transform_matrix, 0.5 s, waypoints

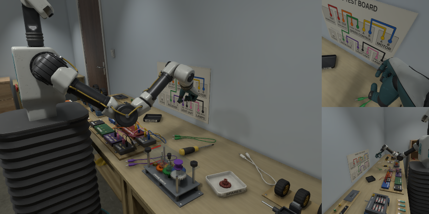R 608 -264 203, -8 40 -91, 98 20 0, 8, tips 18 31 107, 18 64 108, 7 43 74, -10 40 66, -21 39 60. Base. Camera -99 -1098 533, 53 79 -31, 82 -57 -3
matrix: -0.180 0.981 -0.078 0.608 0.896 0.196 0.398 -0.264 0.406 0.001 -0.914 0.203; gripper: 0.008; thumb: 0.018 0.031 0.107; index: 0.018 0.064 0.108; middle: 0.007 0.043 0.074; ring: -0.010 0.040 0.066; little: -0.021 0.039 0.060
base: 0.000 0.000 0.000

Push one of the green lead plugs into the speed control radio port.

matrix: -0.181 0.980 -0.076 0.608 0.901 0.197 0.387 -0.265 0.394 0.002 -0.919 0.203; gripper: 0.009; thumb: 0.018 0.030 0.107; index: 0.017 0.064 0.107; middle: 0.007 0.043 0.073
base: 0.002 -0.049 0.000
